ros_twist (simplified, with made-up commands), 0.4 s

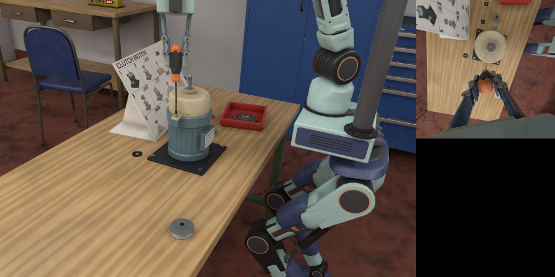R 423 290 343, 1 0 -100, -89 -45 0, 30. Base. Camera -41 1136 606, 35 -82 -46, -91 -41 4

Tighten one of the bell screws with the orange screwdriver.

twist: {linear: {x: -0.003, y: 0.000, z: 0.000}, angular: {x: -0.01, y: -0.01, z: -1.35}}
gripper: {position: 0.023}
cmd_vel: {linear: {x: 0.000, y: 0.000}, angular: {z: 0.000}}
